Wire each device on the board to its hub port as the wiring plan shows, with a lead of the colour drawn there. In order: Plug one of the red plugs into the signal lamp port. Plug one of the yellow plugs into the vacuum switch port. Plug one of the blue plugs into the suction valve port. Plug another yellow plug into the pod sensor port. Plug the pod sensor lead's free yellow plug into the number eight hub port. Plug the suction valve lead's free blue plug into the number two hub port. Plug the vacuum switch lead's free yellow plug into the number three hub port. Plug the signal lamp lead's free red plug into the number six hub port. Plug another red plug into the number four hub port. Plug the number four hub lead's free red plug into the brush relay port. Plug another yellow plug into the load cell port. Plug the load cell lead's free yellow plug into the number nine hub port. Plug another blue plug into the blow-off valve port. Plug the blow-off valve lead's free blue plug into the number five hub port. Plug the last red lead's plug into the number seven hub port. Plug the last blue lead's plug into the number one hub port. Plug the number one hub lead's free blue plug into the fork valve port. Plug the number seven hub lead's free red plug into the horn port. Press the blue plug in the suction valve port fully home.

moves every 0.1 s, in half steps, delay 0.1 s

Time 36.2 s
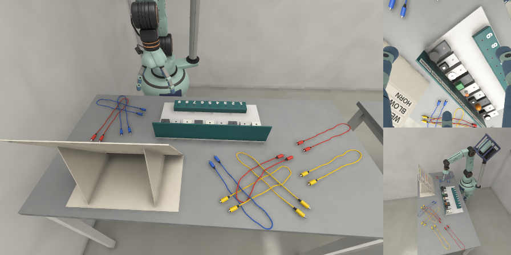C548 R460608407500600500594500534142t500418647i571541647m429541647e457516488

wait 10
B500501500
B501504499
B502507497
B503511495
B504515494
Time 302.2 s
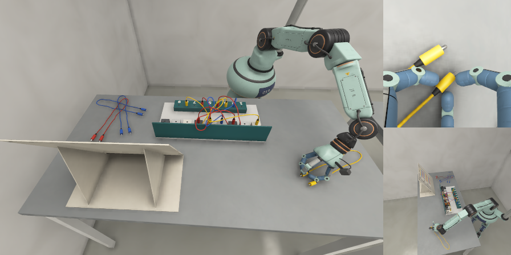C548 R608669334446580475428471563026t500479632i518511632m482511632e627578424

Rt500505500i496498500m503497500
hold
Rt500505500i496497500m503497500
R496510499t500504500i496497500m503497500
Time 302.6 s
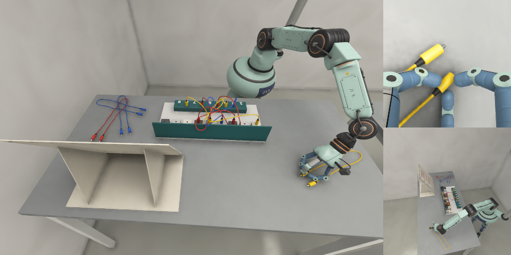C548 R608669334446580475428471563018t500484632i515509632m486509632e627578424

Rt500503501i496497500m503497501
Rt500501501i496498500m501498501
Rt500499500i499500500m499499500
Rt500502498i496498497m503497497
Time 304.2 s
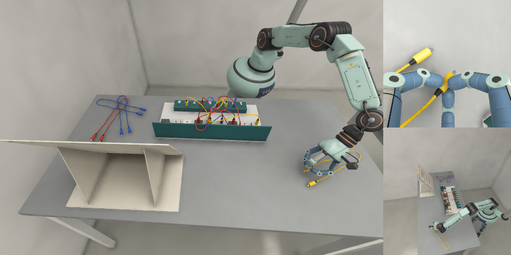C548 R607659334445580476428470563010t500486632i509505631m488509633e627573427

Ri506503504
Ri503502503
Ri501501502
Ri498499501
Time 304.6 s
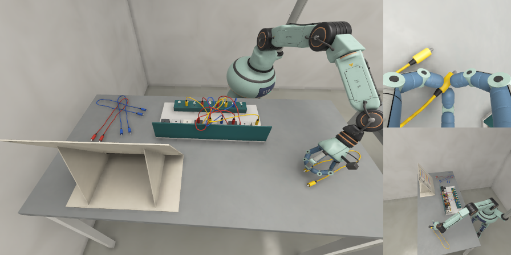C548 R607659334445580476428470563012t500486632i512507634m488508632e627573427

Ri497498501
hold
Ri497498500
hold
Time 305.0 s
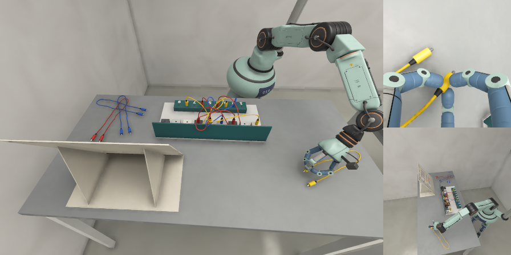C548 R607659334445580476428470563011t500486633i511506635m488508632e627573427

hold
hold
hold
hold
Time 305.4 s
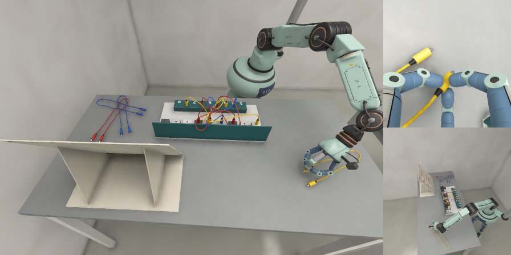C548 R607659334445580476428470563011t500486633i510505636m488508633e627573427

hold
hold
hold
hold
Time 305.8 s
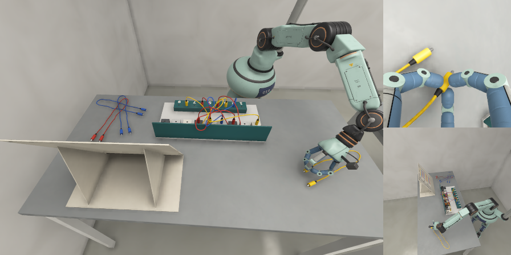C548 R607659334445580476428470563011t500486632i510505636m488508633e627573427

hold
hold
R498474501499502498500i503502504
R491446504499506496500i504503504
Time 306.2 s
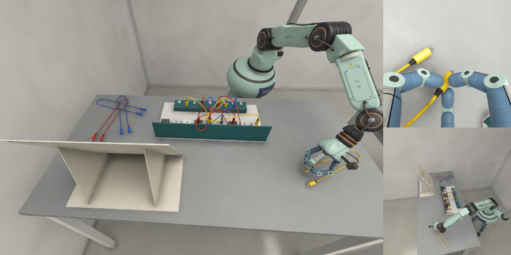C548 R607658334445580476428470563011t500486632i510505636m488508633e627573427

R479422512498512489500i505504504
R467410519495516485500i505504504
R449408527492522480500i503502503
R432410536493528478500i501500502
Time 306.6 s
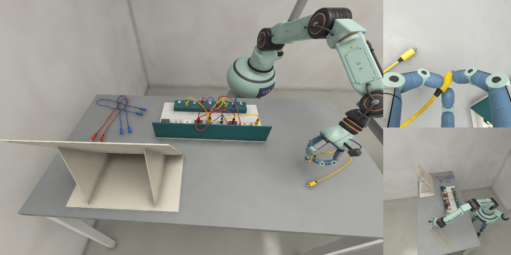C548 R600639338452585478434481572016t500486632i516510642m488508633e621558433

R420420543493530476500
R415432548491530475500
R410444551491530475500
R405450554494530474500
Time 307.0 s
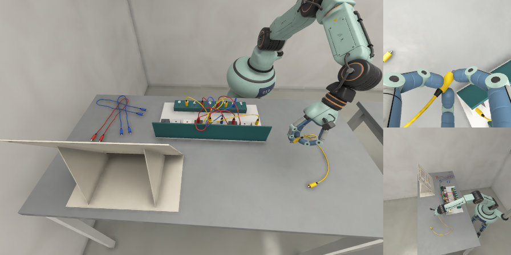C548 R582624348464591482450497586016t500486632i516509642m488508633e610544443

R403456554494530474500
R401462555492530473500
R399468557491530475500
R396474558493530476500
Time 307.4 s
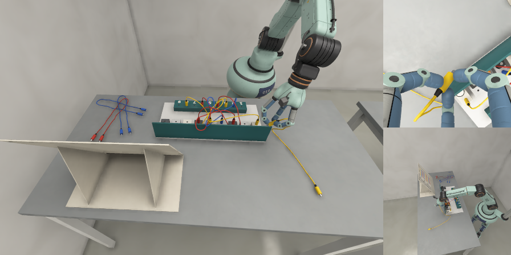C548 R564617359477596483468509594016t500486632i516509642m488508633e602538450

R398482559494530474500
R396486558492530473500
R394492560491532475500
R396498560493530476500
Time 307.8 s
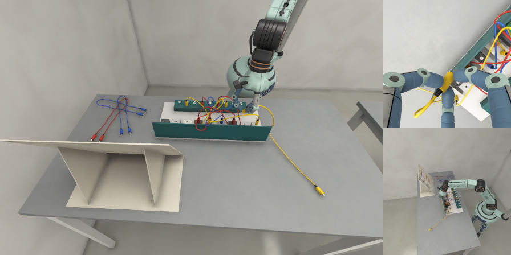C548 R543613371491598480492519598016t500486632i516509642m488508633e591534456

R396504560493530476500
R396510560491530475500
R396520558491530475500
R399530557492530473500
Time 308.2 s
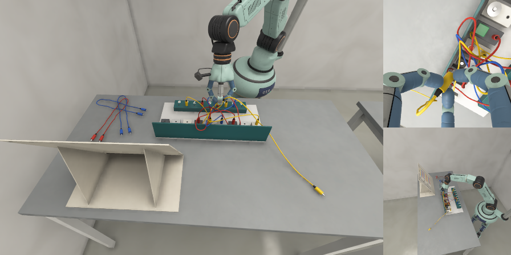C548 R517615385506596474522524594016t500486632i516509642m488509633e574537461

R403542554491530475500
R406554552491530475500
R415570546493526478500
R427586539492524480500
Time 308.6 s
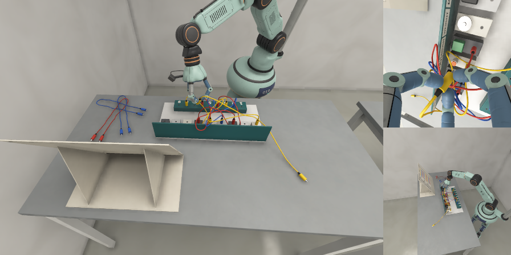C548 R500624395517593467544524587016t500486632i516509642m488509633e561543463

R449592525495518487500
R466590515497510493500
R482578506499504498500
R493560503
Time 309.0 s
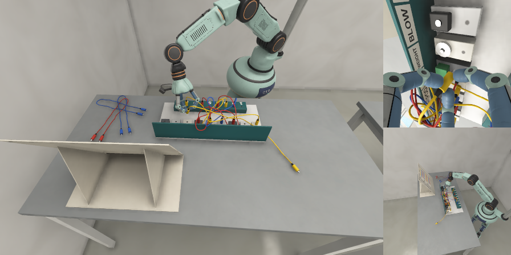C548 R490643399521590462555521581016t500486632i516509642m488509633e548554463

R498532501
R500510500
hold
hold
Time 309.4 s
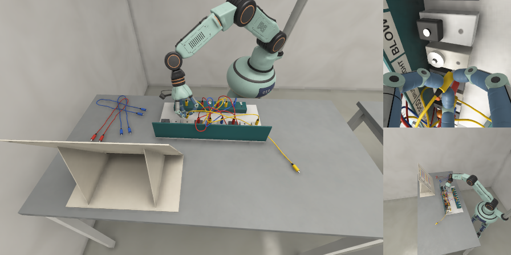C548 R489649400521590461555522581016t500486632i516509642m488509633e545558462

R503516497504504493500
R504530493506506485500
R504528493505504489500
R500516498
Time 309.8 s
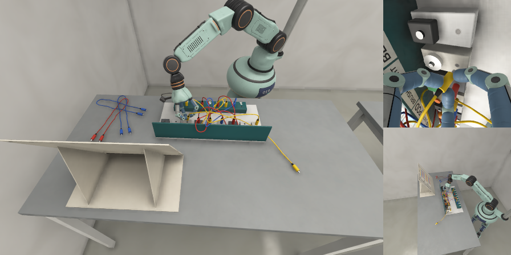C548 R490653399526589463559516580016t500486632i516509642m488509633e543562461

R500510502
R499510504
R496506507506500501500
R493502511511500505500i498499499
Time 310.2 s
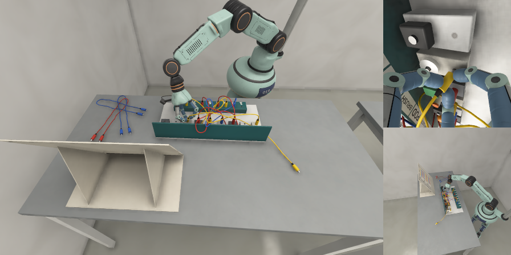C548 R490655399526590464559515580016t500486632i516509642m488509632e542564461

R496502509515500507500
R496502507516500510500
R497500505520500511500
R497500503520500511500
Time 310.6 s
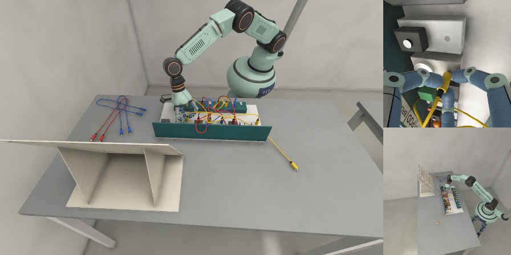C548 R489655401520595476558509581015t500485633i515508642m488509632e544563459

R500500500513500507500
hold
hold
R500502500
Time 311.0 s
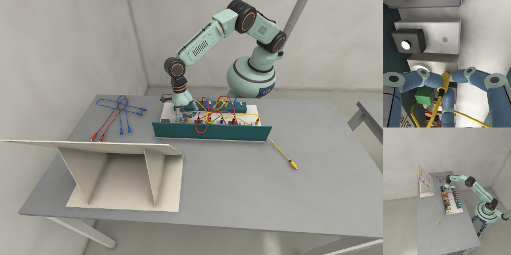C548 R489655401517597481558506582015t500485633i515508642m488509632e545563457

R500504498502500499500
R500508498
R500510500500500498500
R500512500
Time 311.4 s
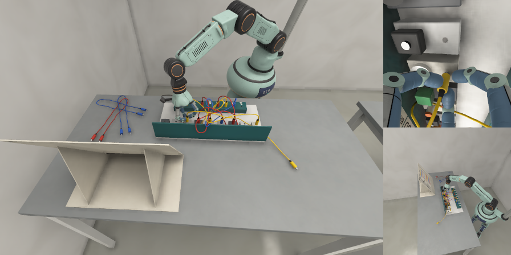C548 R489656401517597482558505582015t500485632i515508642m488509632e545564457

hold
R500510500
hold
hold
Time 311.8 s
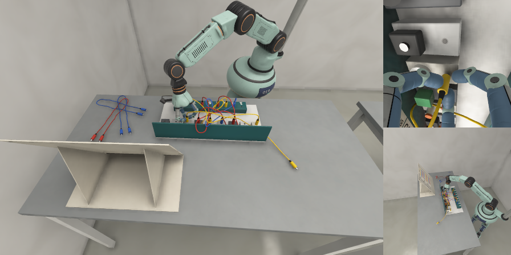C548 R489657401518597482558505581015t500486632i515508642m488509632e545564457

hold
R500502500501500502500t500504498m504495497
R500498498t500501499m501498499
R503490497504500507500t500499500i501501500m499500500
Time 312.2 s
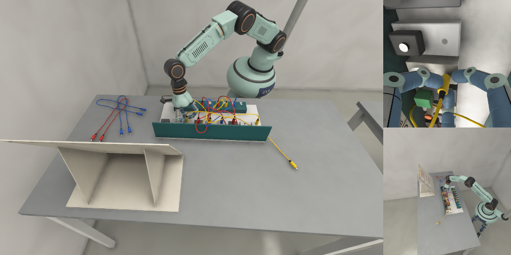C548 R489657401517597482558505582014t500486632i515508642m488509632e545564457

R503482495507502512500t500497500i503502500m497502500
R503474495509502514500t500495500i505503499m495502500
R501474494509500512500t500493500i508504495m494502500
R501482496506500508500t500498500i503502493m498500500
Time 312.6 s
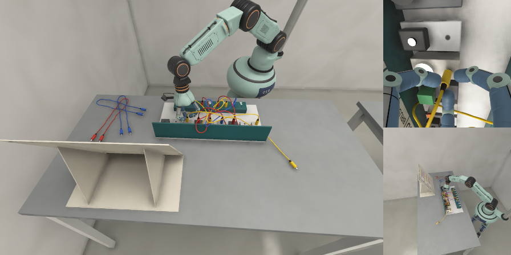C548 R489653400508599487558506581023t500481632i518510641m485510632e549561456

Rt500501500i500500494
Ri497499496m501499500
Ri497498498m500499501
Rt500504501i494496499m503497501
R503500497500500502500t500504500i495497499
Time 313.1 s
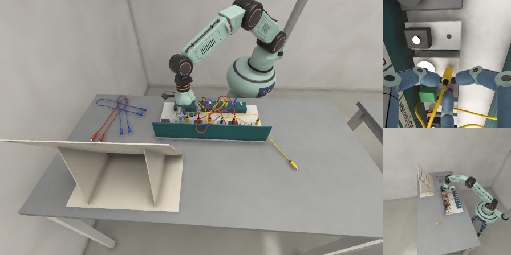C548 R489651400506599489558505581024t500481632i518511633m483510632e550559455

R504500493t500504500i495497499m504497500
R503500495500500502500t500504500i495497500m505497500
Rt500504500m505498500
Rt500504500i496498500m505498500
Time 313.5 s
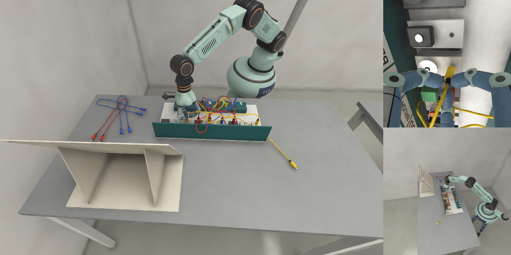C548 R490651399505599489558506581010t500487633i511506633m488506633e551559455

Rt500504500i495497500m505497500
R500502500t500504500i495497500m505497500
R500506502t500505500i499500499m501499499
R497512503t500502498i496498497m504498497
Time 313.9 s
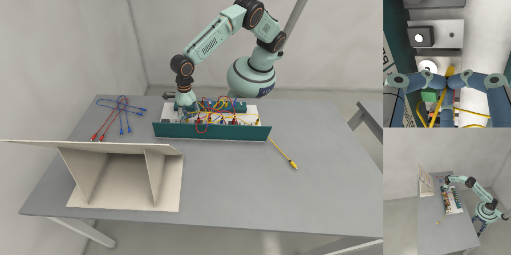C548 R489651399505599489558506581003t500490633i508504634m492504634e551559455

R497518505t500504497i493496495m507496495
R497520503t500504497
R500520502i492495495m508495495
R500520500i491495495m509495495
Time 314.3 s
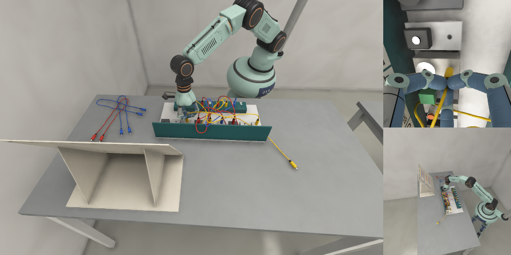C548 R489652400505599488558507581002t500491632i508505633m492504633e551559455

Rt500506497i490495494m509495494
R500516500m510494493
Rt500507496i489494493m511494493
hold
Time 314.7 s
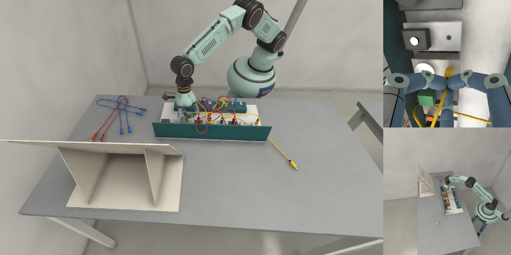C548 R489653400504599488558507581002t500491632i508505633m492505633e551559455

Rt500508495i488493491m512493491
R500518498
R500522498t500509494i486492490m513492490
R500524500
R500526500
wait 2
R500510498t500507497i489494493m511494493
R500498500t500493506i503502504m497502504
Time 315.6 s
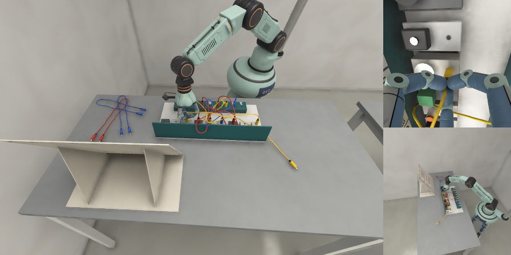C548 R489653400504599488558507581002t500491631i508504632m492504632e551559455

R500488500t500477511i521512510m479512510
R500478502t500471510i528516510m472516510
R497458503t500477505m476514507
R497442503
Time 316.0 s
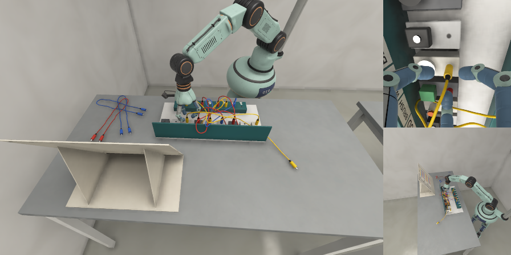C548 R489650400505599489558506581049t500467642i528516642m472516642e551558455

R499428504
R499428506
R497454503t500498500
hold
